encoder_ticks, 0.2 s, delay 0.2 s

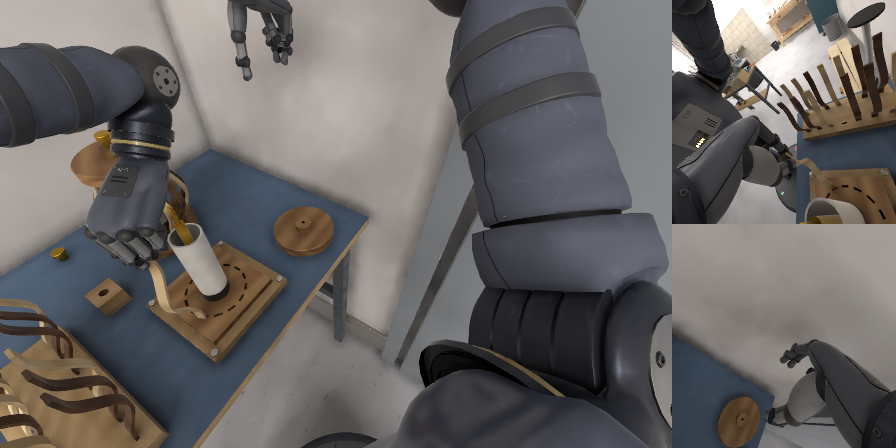R joints 130 26 -120 68 -91 102 -81, 625 -292 383, 0 0 -100, 34 -94 0, 72, tips 15 3 125, 24 90 126, 7 90 125, -10 40 66, -21 39 59. L joints 118 -8 -120 66 140 -115 -166, 455 8 245, -6 6 -100, 68 -73 -8, 0, tips 18 -38 124, 18 -52 126, 6 -45 63, -10 -43 56, -22 -41 51. Torso joints 658. Base. Camera 113 -49 569, 53 -42 -73, -62 -79 0
3522,2348,678,2827,1013,3206,1121,72,15,3,125,24,90,126,7,90,125,-10,40,66,-21,39,59,3386,1961,682,2795,3641,734,164,0,18,-38,124,18,-52,126,6,-45,63,-10,-43,56,-22,-41,51,658,0,0,2048

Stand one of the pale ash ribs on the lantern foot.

3522,2348,678,2827,1013,3206,1121,72,15,4,125,24,90,126,7,90,125,-10,40,66,-21,38,59,3382,1949,663,2776,3651,740,158,0,20,-54,118,20,-35,118,6,-45,63,-10,-43,56,-21,-41,51,658,0,0,2048
